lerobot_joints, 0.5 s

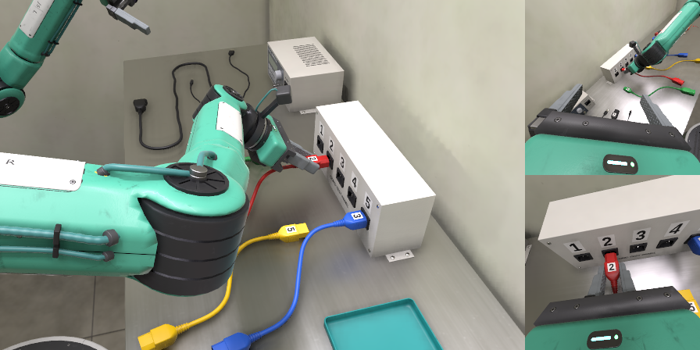R joints 72 14 -98 83 -158 74 95, 734 -17 59, 76 -12 -64, -15 -99 1, 25. L joints 13 33 16 122 -100 78 -54, 555 300 281, 61 -71 -35, -78 -45 -44, 110. Torso joints 701. Camera 412 -621 581, 27 73 -63, 93 -37 -2
{"right_j1.pos": 72.4, "right_j2.pos": 13.9, "right_j3.pos": -98.2, "right_j4.pos": 82.8, "right_j5.pos": -158.3, "right_j6.pos": 74.3, "right_j7.pos": 94.5, "right_grip.pos": 23, "left_j1.pos": 13.4, "left_j2.pos": 32.9, "left_j3.pos": 15.5, "left_j4.pos": 122.2, "left_j5.pos": -99.5, "left_j6.pos": 77.8, "left_j7.pos": -54.4, "left_grip.pos": 100, "t1.pos": 701.4}

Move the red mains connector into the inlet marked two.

{"right_j1.pos": 72.5, "right_j2.pos": 13.0, "right_j3.pos": -97.6, "right_j4.pos": 78.6, "right_j5.pos": -157.6, "right_j6.pos": 71.5, "right_j7.pos": 92.7, "right_grip.pos": 0, "left_j1.pos": 13.5, "left_j2.pos": 32.9, "left_j3.pos": 15.4, "left_j4.pos": 121.9, "left_j5.pos": -99.5, "left_j6.pos": 77.7, "left_j7.pos": -54.6, "left_grip.pos": 100, "t1.pos": 701.3}
